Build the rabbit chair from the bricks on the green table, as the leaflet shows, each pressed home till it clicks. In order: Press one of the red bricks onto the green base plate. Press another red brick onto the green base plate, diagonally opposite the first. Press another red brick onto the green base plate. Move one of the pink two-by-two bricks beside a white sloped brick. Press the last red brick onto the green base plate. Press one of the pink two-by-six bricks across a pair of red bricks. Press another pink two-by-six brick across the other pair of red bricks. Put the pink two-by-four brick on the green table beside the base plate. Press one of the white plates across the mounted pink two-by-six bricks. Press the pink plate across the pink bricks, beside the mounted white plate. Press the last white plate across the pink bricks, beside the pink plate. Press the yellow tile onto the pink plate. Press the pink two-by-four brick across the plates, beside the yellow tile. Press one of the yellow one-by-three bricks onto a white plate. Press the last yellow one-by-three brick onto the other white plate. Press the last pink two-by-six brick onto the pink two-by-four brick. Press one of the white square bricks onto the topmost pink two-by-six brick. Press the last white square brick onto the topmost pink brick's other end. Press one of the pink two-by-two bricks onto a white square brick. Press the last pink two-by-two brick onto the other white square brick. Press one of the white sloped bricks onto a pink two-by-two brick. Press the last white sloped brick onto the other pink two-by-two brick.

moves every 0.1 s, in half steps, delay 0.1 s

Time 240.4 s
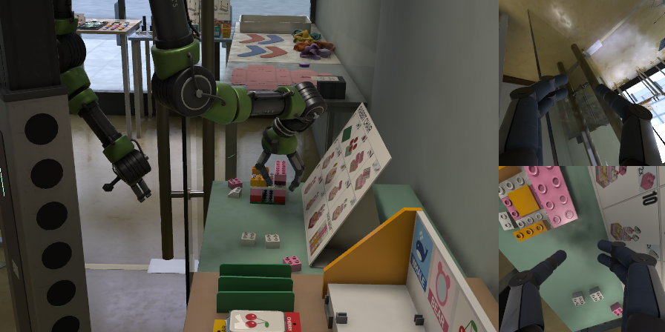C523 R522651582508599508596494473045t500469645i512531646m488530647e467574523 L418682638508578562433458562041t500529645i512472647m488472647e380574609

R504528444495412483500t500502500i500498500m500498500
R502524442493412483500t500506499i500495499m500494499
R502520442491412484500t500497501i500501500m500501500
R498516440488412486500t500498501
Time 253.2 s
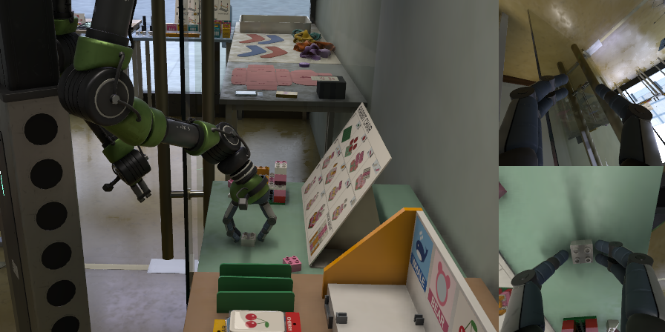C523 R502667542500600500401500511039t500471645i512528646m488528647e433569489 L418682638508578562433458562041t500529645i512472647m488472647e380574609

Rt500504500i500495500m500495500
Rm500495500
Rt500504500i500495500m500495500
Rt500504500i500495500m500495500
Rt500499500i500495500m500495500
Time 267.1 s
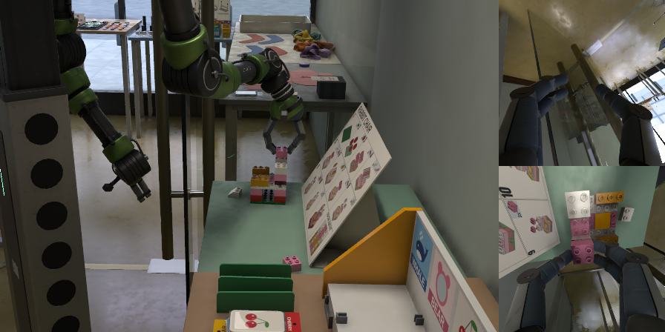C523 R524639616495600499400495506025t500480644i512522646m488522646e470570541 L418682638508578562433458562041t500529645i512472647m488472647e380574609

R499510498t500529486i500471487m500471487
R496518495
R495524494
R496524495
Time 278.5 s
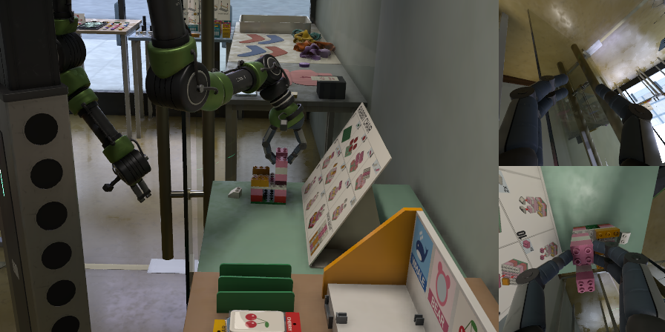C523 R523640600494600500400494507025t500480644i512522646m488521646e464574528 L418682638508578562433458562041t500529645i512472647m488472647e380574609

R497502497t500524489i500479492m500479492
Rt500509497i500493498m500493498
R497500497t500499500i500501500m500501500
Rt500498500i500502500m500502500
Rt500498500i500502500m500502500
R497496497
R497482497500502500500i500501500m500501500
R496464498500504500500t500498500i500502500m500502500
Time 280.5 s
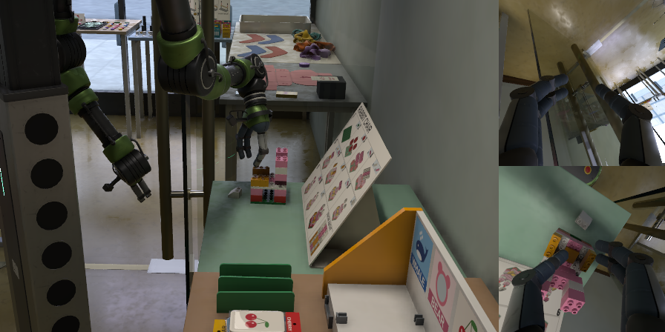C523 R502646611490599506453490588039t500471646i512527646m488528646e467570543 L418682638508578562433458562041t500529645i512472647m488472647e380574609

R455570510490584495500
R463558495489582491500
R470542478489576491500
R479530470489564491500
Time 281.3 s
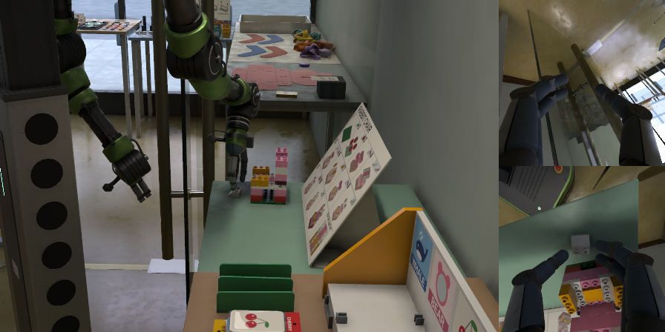C523 R493661609500600500522500597039t500471646i512527646m488528646e470565554 L418682638508578562433458562041t500529645i512472647m488472647e380574609

hold
R499500496
hold
hold
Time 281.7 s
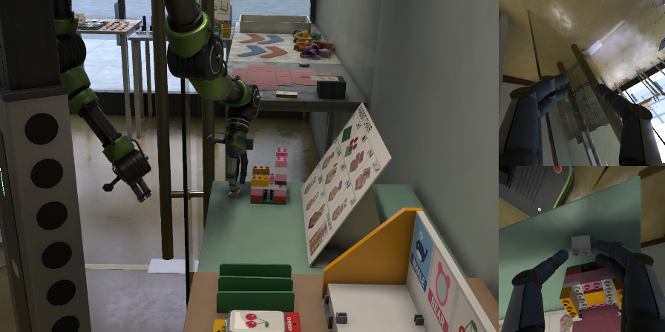C523 R493662609500600500523500597039t500471646i512527646m488528646e471565555 L418682638508578562433458562041t500529645i512472647m488472647e380574609

R500512497
R500526497500502500500
R502532499
R500530500
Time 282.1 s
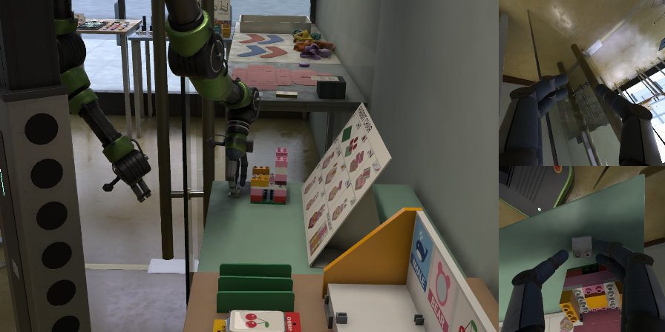C523 R493665609500600500524500597039t500471646i512527646m488528646e471564556 L418682638508578562433458562041t500529645i512472647m488472647e380574609

R500522500
R499514498
hold
hold
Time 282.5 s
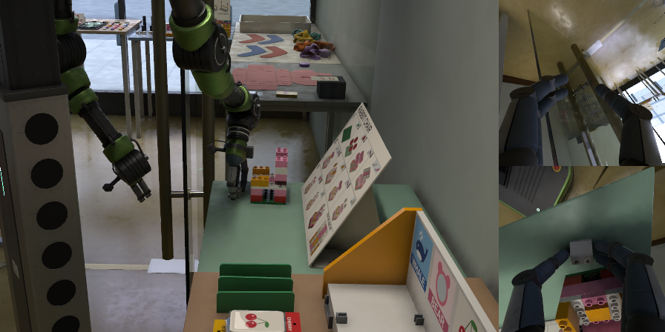C523 R493668609500600500524500597039t500471646i512527646m488528646e473561561 L418682638508578562433458562041t500529645i512472647m488472647e380574609

hold
Rt500504500i500496500m500496500
Rt500505500m500495500
Rt500505500i500496500
Rt500505500i500496500m500495500
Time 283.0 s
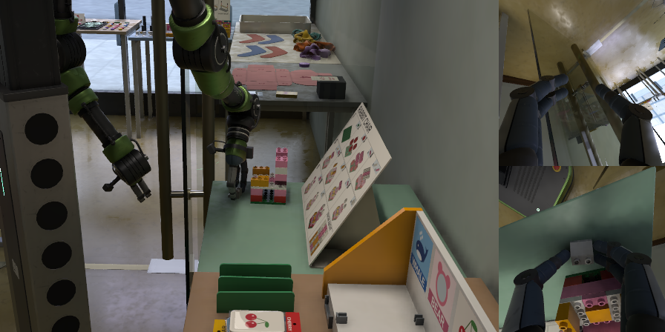C523 R493668609500600500524500597032t500475646i512524646m488524646e473561561 L418682638508578562433458562041t500529645i512472647m488472647e380574609

Rt500505500i500496500m500495500
Rt500501500i500496500
Rt500507498i500496499m500496499
Rt500520492i500486495m500486495
Rt500532483i500477490m500477490
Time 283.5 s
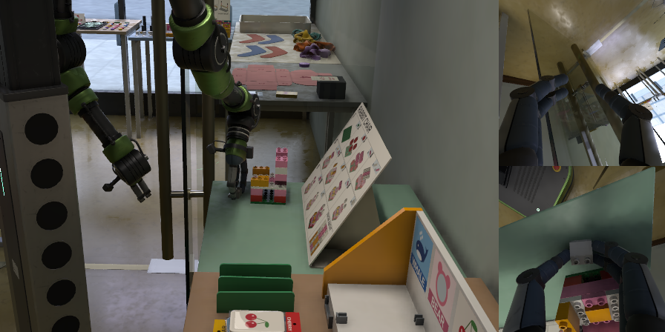C523 R493668609500600500524500597028t500477646i512522647m488522647e473561561 L418682638508578562433458562041t500529645i512472647m488472647e380574609

Rt500534481i500474488m500473488
Rt500533483i500473489
Rt500531484i500472488m500472488
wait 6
R500482497500498500500
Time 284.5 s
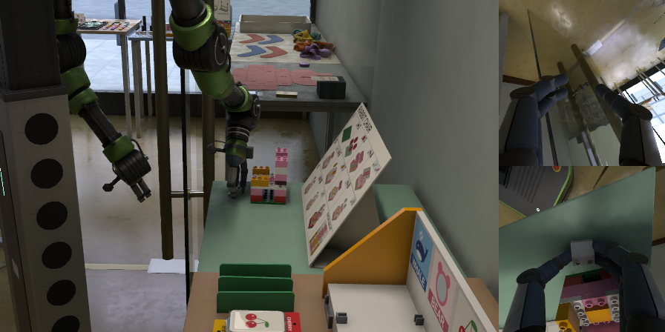C523 R493669609500600500524500597025t500480644i512522646m488522646e473561561 L418682638508578562433458562041t500529645i512472647m488472647e380574609

R499466498500494500500
R500452503503482503500
R502446509507466505500
R510444515509446508500
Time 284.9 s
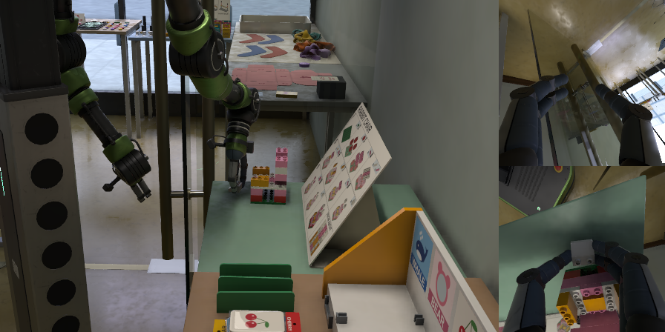C523 R493663609499600501516499599025t500480644i512522646m488522646e471565555 L418682638508578562433458562041t500529645i512472647m488472647e380574609

R519444515511428509500
R531440510511418509500
R541432501509414511500
R550424490508414506500
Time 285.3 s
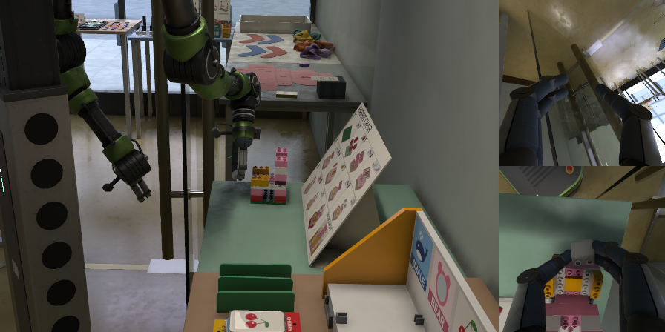C523 R496655612493600505481494598025t500480644i512522646m488522646e469567551 L418682638508578562433458562041t500529645i512472647m488472647e380574609

R556418482505414503500t500530485m500471487
R557416474504414499500
R559416470503412495500
R557424465502412490500
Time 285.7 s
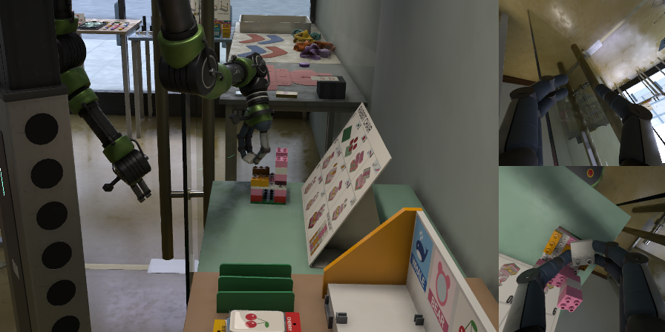C523 R505642610488599504439489578025t500480644i512522646m488522646e468570544 L418682638508578562433458562041t500529645i512472647m488472647e380574609

R559434464502412487500
R560450463502412487500
R562466464504416489500
R559486467502426490500
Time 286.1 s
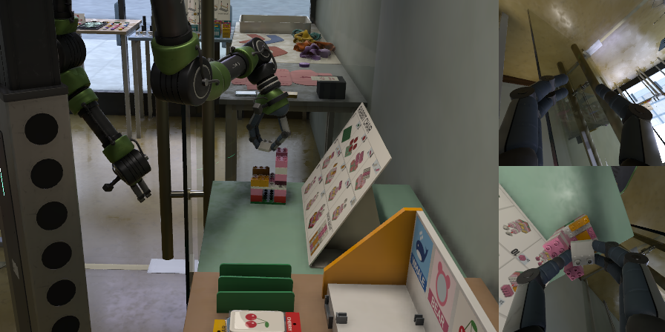C523 R515632604493600501409493540025t500480644i512522646m488522646e465573534 L418682638508578562433458562041t500529645i512472647m488472647e380574609

R550502472502438493500
R534516481500458494500
R519524488500476497500
R506522495
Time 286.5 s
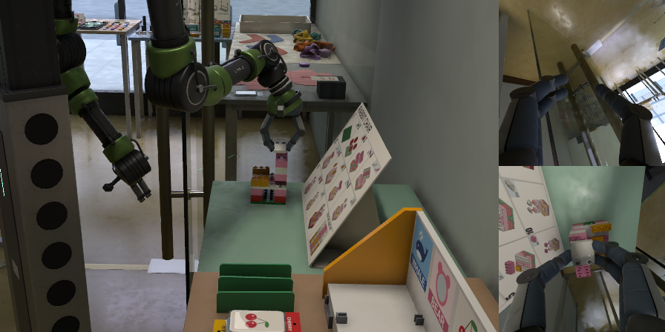C523 R523632600496600500400496508025t500480644i512522646m488522646e463574528 L418682638508578562433458562041t500529645i512472647m488472647e380574609

hold
hold
hold
hold
R500500497503500500500
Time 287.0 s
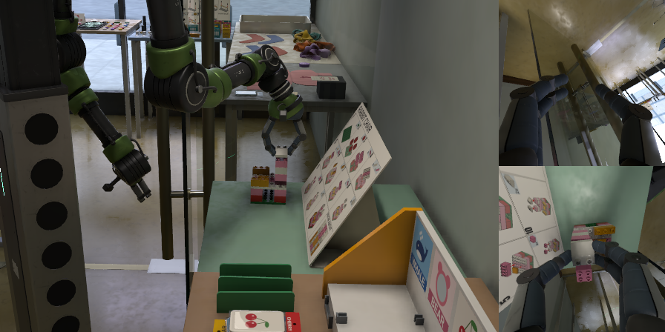C523 R523634600496600500400496506025t500480644i512522646m488522646e463574527 L418682638508578562433458562041t500529645i512472647m488472647e380574609

R500504497504500502500
R500506497
R499508498
R500506500t500529486i500471487m500471486
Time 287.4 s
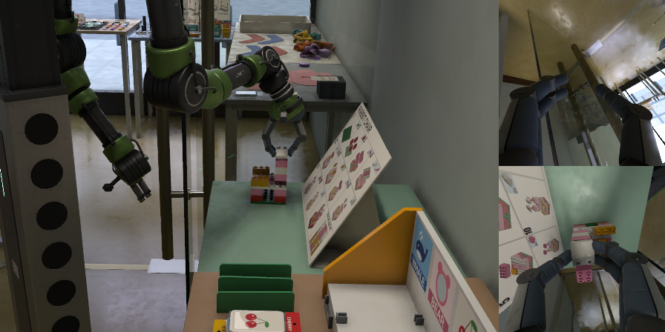C523 R523635600495600501400495506025t500480644i512522646m488522646e463574526 L418682638508578562433458562041t500529645i512472647m488472647e380574609

R501504502
R501502502
R501502502
R501502502
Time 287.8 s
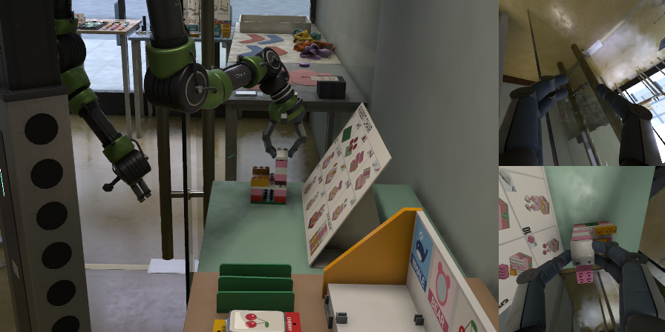C523 R523636600495600501400495506025t500480644i512522646m488521646e463574527 L418682638508578562433458562041t500529645i512472647m488472647e380574609

R501504502
R499510498
R496516495
R493522492
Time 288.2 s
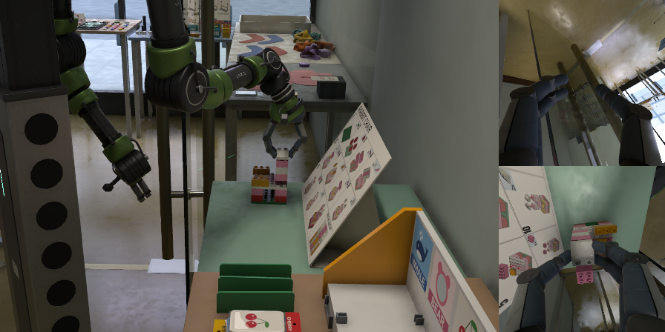C523 R524636600496600502400495506025t500480644i512522646m488521646e464574527 L418682638508578562433458562041t500529645i512472647m488472647e380574609

R493524492
R496522493
R496518493
R496512493t500533483i500474490m500474490
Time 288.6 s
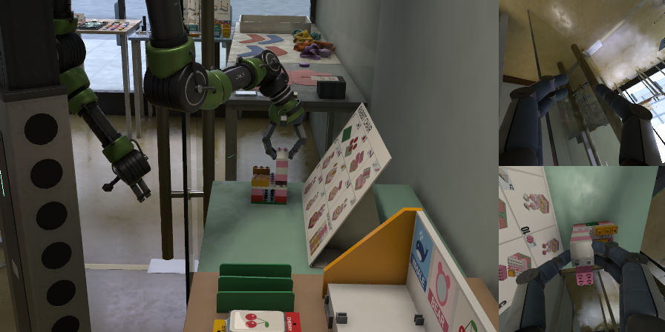C523 R524637600496600502400496506025t500479644i512521645m488521646e463574527 L418682638508578562433458562041t500529645i512472647m488472647e380574609

R498504494
hold
R496504495
R496504495
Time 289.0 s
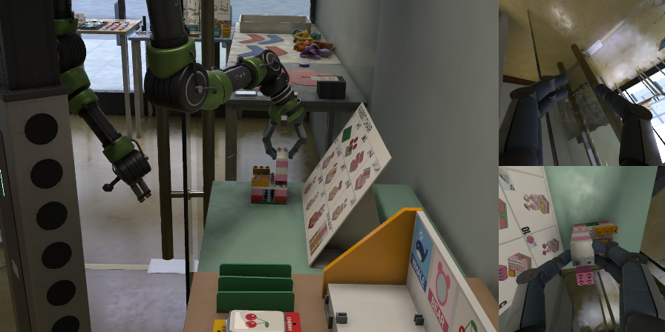C523 R524637600496600502400495506025t500480644i512522646m488522646e463574527 L418682638508578562433458562041t500529645i512472647m488472647e380574609

Rt500532483i500473489m500473488
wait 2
R497502497t500517494i500486496m500486496
R497500497t500500501i500499500m500500501
Rt500499500i500501500m500501500
Rt500498500i500502500m500502500
R496500495t500498499i500502499m500502499
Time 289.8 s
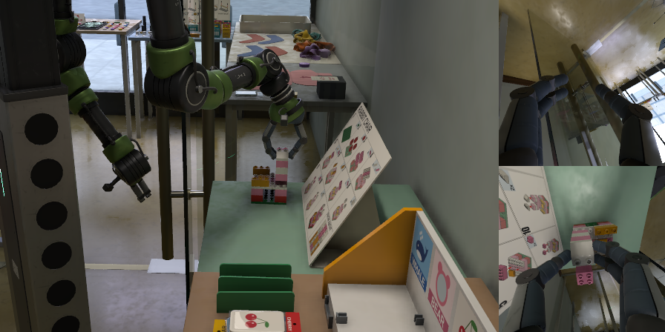C523 R524637600495600502400495506029t500477645i512523646m488523647e463574527 L418682638508578562433458562041t500529645i512472647m488472647e380574609

R497496497i500501500
R499480496500502500500i500501500
R503460495500504500500t500499500i500502500m500502500
R518428481502516499500t500499500
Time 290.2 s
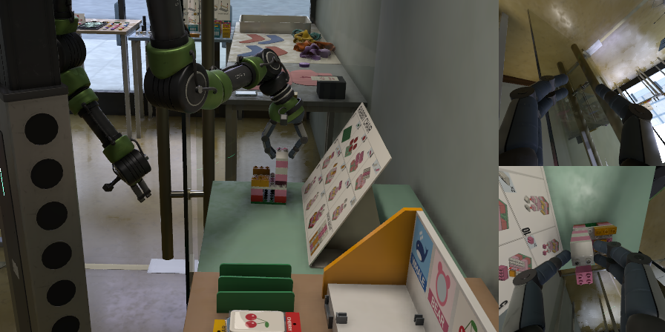C523 R523636600495600501400495506032t500476644i512525646m488525646e463574527 L418682638508578562433458562041t500529645i512472647m488472647e380574609

R535402467503528497500t500498500i500502500m500502500
R554382450505542493500t500497501
R569376436506554492500t500497501m500502500
R583380427509564489500t500497501i500501500
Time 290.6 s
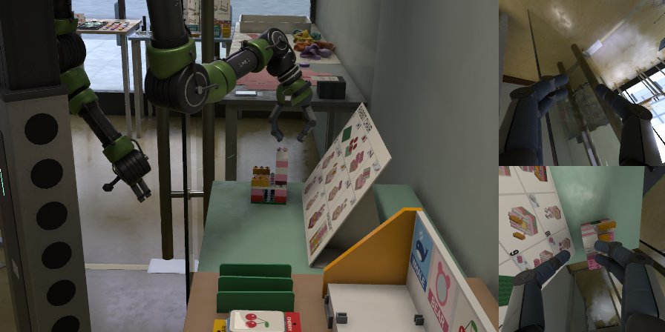C523 R531618593499600505403497525037t500473645i512527646m488527646e464574526 L418682638508578562433458562041t500529645i512472647m488472647e380574609

R593388421511570488500t500498501i500501501
R605402416512576487500
R613414414514580485500
R616432414517582485500
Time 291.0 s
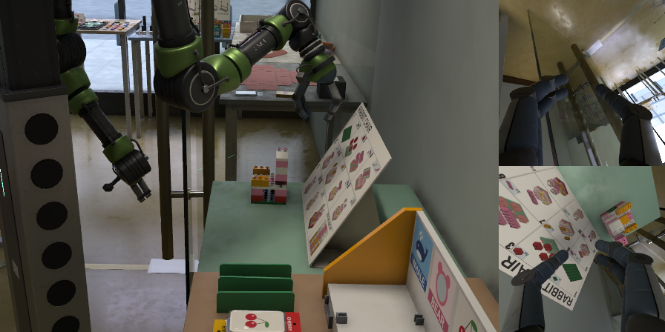C523 R545603583507599510418500557040t500471645i512528647m488528646e468573528 L418682638508578562433458562041t500529645i512472647m488472647e380574609

R617450415519584486500
R613470416522582486500
R612486418523582487500
R606502420526582488500
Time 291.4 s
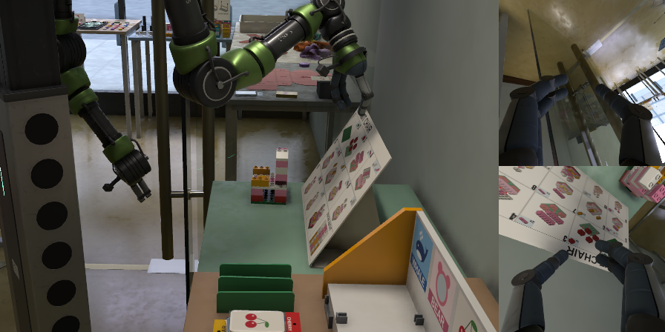C523 R566595568521596515456495590040t500471645i512528647m488528646e479571530 L418682638508578562433458562041t500529645i512472647m488472647e380574609

R600514423529582491500
R593528427530582492500
R587534429532582494500
R580544430531582496500
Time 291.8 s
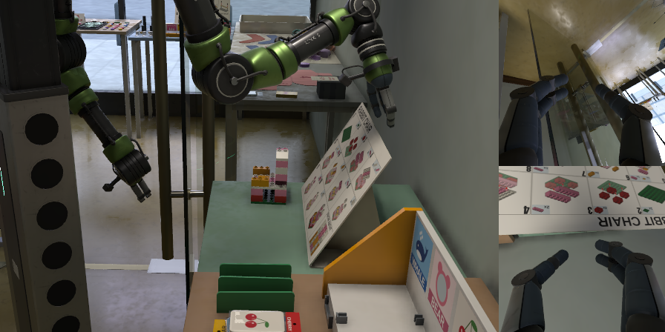C523 R582599556534592519500480598040t500471645i512528647m488528646e488568529 L418682638508578562433458562041t500529645i512472647m488472647e380574609

R571548432533582498500
R564552436534580502500
R555554438535580504500
R549552441535580506500
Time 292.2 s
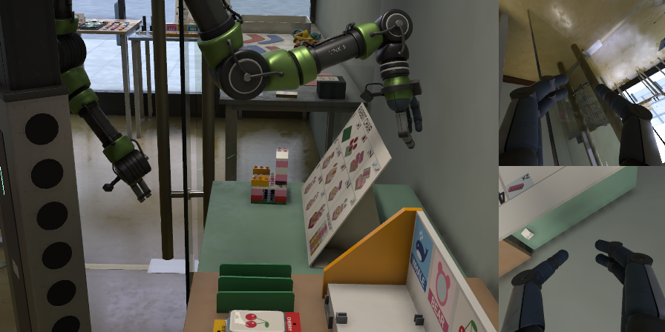C523 R593606547541589519536465586040t500471645i512528647m488528646e494566527 L418682638508578562433458562041t500529645i512472647m488472647e380574609

R542552442535580509500
R536548444535580512500
R530546447534580515500
R522540449534580518500
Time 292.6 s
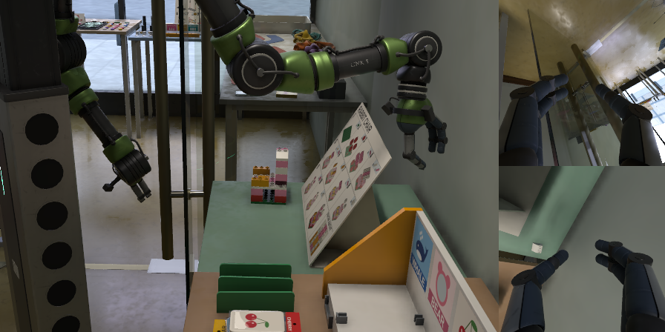C523 R600615537544588517574454549040t500471645i512528647m488528646e503562522 L418682638508578562433458562041t500529645i512472647m488472647e380574609

R516536451533578519500
R510530451530578522500
R506526452528578523500
R503520455525580526500
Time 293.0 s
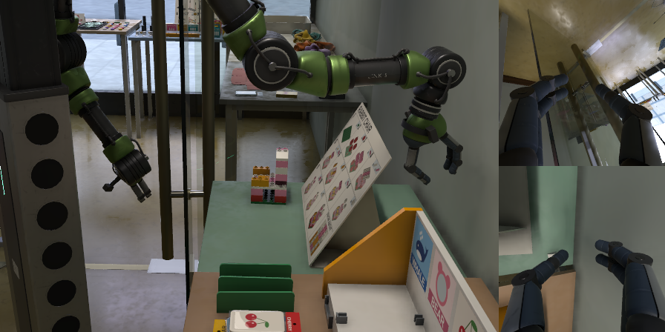C523 R603621530541590514590457510040t500471645i512528647m488528646e508559519 L418682638508578562433458562041t500529645i512472647m488472647e380574609

R499516456524580527500
R497512457522580528500
R496508459519580528500
R493504458518582529500
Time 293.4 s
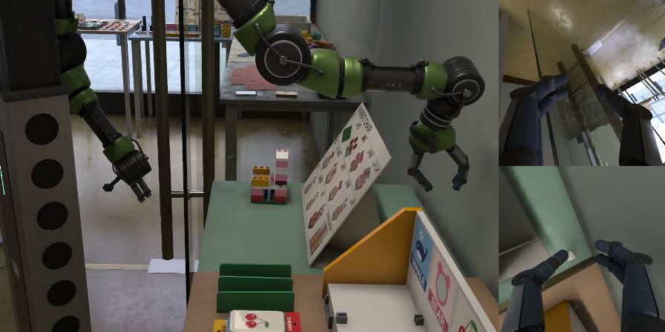C523 R603624523533594510589472465040t500471645i512528647m488528646e514555514 L418682638508578562433458562041t500529645i512472647m488472647e380574609

R491500460515582529500
R490498461511582530500
R488496462508580530500
R490494464505580530500
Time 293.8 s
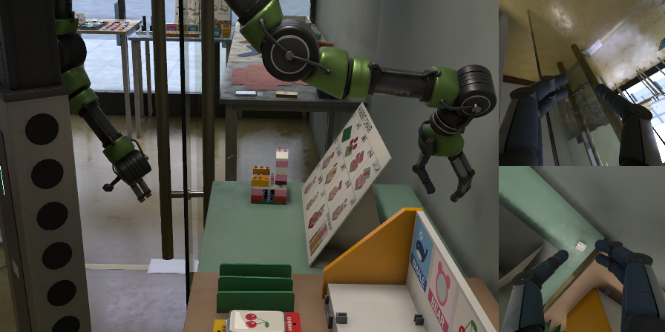C523 R602624516520598505567490427040t500471645i512528647m488528646e518552509 L418682638508578562433458562041t500529645i512472647m488472647e380574609

R488494465502578530500
R489494470500568527500
R490498477499554523500
R492504485499536514500
